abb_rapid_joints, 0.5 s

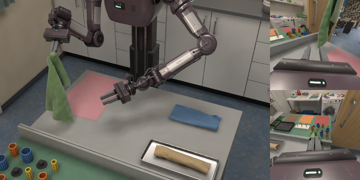R joints 22 -11 12 120 -66 -78 41, 595 -142 1231, 84 22 -50, 26 -97 0, 2. L joints 29 52 -75 99 16 4 49, 534 66 988, 69 -69 -21, -70 -71 0, 30. Torso joints 864. Base. Camera 1640 754 2069, -71 -33 -62, -42 91 -1
T_ROB_R: MoveAbsJ [22.2,-11.3,11.8,120.0,-66.2,-78.4,41.5], vmax, fine, tool0;
T_ROB_R: g_MoveTo 1.9;
T_ROB_L: MoveAbsJ [29.2,51.8,-75.5,99.5,16.4,3.8,49.3], vmax, fine, tool0;
T_ROB_L: g_MoveTo 29.6;
Set_torso [863.6];
Set_base [0.0,0.0,0.0];

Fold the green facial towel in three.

T_ROB_R: MoveAbsJ [22.2,-11.3,11.7,120.0,-66.0,-78.5,41.6], vmax, fine, tool0;
T_ROB_R: g_MoveTo 0.2;
Set_base [0.1,-0.1,0.0];
